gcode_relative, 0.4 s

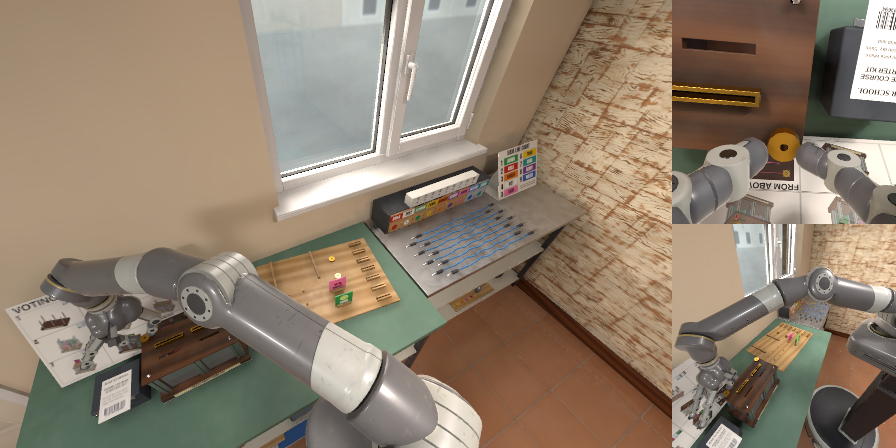R 429 654 198, 0 0 -100, -35 94 1, 20, tips 0 -24 176, 30 124 157, 0 19 178, -30 120 161. Base. Camera 21 144 964, 71 -11 -70, -15 -99 0

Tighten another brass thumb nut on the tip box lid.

G91 G1 X0.3 Y-0.1 Z0.1 A0.0 B-0.3 C42.2 S7.9
M100 (thumb) 0.0 3.4 -0.5
M100 (middle) 0.0 -4.5 -0.8
